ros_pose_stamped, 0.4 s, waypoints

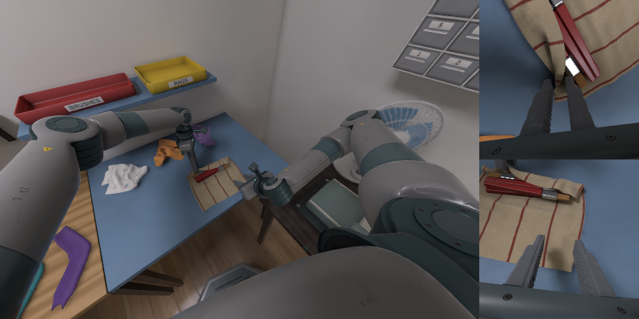R 490 -190 49, 71 15 -69, 21 -98 0, 45. L 654 -17 30, -23 2 -97, -95 23 23, 20. Base. Head -23 49. Camera 128 -32 651, 60 -25 -76, -38 -92 0
right_pose: {position: {x: 0.4904, y: -0.1905, z: 0.0485}, orientation: {x: -0.913, y: -0.098, z: -0.395, w: 0.040}}
right_gripper: {position: 0.0449}
left_pose: {position: {x: 0.6545, y: -0.0170, z: 0.0303}, orientation: {x: 0.616, y: -0.779, z: -0.081, w: 0.085}}
left_gripper: {position: 0.0199}
base: {forward: 0.0000, left: 0.0000, turn_left: 0.000}
head: {pan: -0.395, tilt: 0.858}

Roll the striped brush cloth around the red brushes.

left_pose: {position: {x: 0.6545, y: -0.0171, z: 0.0326}, orientation: {x: 0.621, y: -0.776, z: -0.074, w: 0.081}}
left_gripper: {position: 0.0000}
base: {forward: 0.0000, left: 0.0000, turn_left: -0.001}
